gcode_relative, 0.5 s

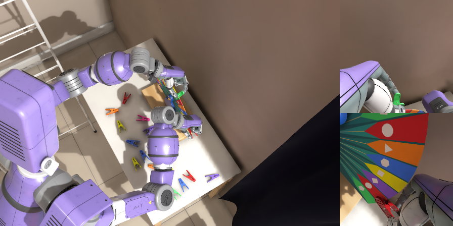R 579 -215 134, -13 -44 -89, 96 -28 0, 10, tips 16 31 124, 15 66 126, 7 45 62, -10 43 55. L 621 -86 287, -14 -47 -87, -96 29 0, 11, tips 14 -29 125, 15 -66 126, 7 -46 63, -10 -43 56. Base. Camera 163 -423 1462, 29 24 -93, 68 -73 3

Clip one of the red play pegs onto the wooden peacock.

T1 G91 G1 X-32.8 Y-26.0 Z3.3 A1.7 B-0.5 C0.3 S23.2
T1 M100 (thumb) -2.2 -15.7 2.0
T1 M100 (index) -1.0 14.9 0.4
T1 M100 (middle) -0.5 -2.2 8.4
T1 M100 (ring) 0.0 -2.6 8.3
T2 G91 G1 X-29.8 Y-1.6 Z22.4 A0.0 B0.0 C0.0 S32.3
T2 M100 (thumb) 0.3 16.6 0.0
T2 M100 (index) 0.2 -14.5 0.2
T2 M100 (middle) -0.5 1.1 6.9
T2 M100 (ring) 0.0 3.1 7.9
